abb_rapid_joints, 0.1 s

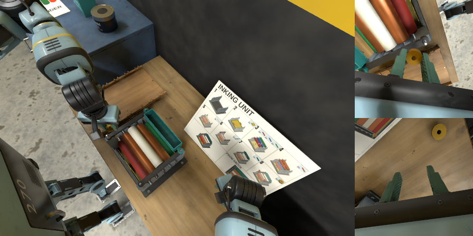R joints 104 54 -109 84 -88 71 -128, 513 -386 76, -1 0 -100, -38 -92 0, 50. L joints 116 23 -103 121 94 -77 147, 338 50 180, 0 0 -100, -77 64 0, 28. Torso joints 486. Base. Camera 355 -276 744, 31 32 -89, 77 -64 4
T_ROB_R: MoveAbsJ [104.2,54.1,-108.9,84.3,-88.4,70.8,-127.7], vmax, fine, tool0;
T_ROB_R: g_MoveTo 49.6;
T_ROB_L: MoveAbsJ [116.1,22.5,-103.1,120.9,94.3,-77.0,147.2], vmax, fine, tool0;
T_ROB_L: g_MoveTo 28.4;
Set_torso [485.6];
Set_base [0.0,0.0,0.0];

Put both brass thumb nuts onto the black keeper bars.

T_ROB_R: MoveAbsJ [101.9,54.2,-110.5,75.3,-85.9,67.5,-137.0], vmax, fine, tool0;
T_ROB_L: g_MoveTo 0.0;
